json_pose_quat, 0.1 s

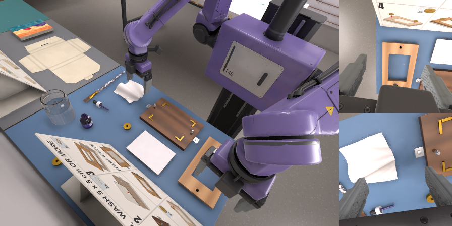R 406 -302 886, 0 0 -100, 0 100 0, 94. L 568 156 1012, 0 0 -100, 0 -100 0, 94. Base. Camera 760 119 1395, -52 -35 -78, -68 72 13
{"right": {"position": [0.406, -0.302, 0.886], "rotation": [0.001, -0.001, 1.000, -0.001], "gripper": 0.094}, "left": {"position": [0.568, 0.156, 1.012], "rotation": [0.000, 1.000, 0.000, 0.000], "gripper": 0.094}, "base": [0.000, 0.000, 0.000]}

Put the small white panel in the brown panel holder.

{"right": {"position": [0.409, -0.300, 0.887], "rotation": [0.001, -0.022, 1.000, -0.001]}, "left": {"position": [0.566, 0.151, 1.009], "rotation": [0.000, 1.000, -0.022, 0.000]}}
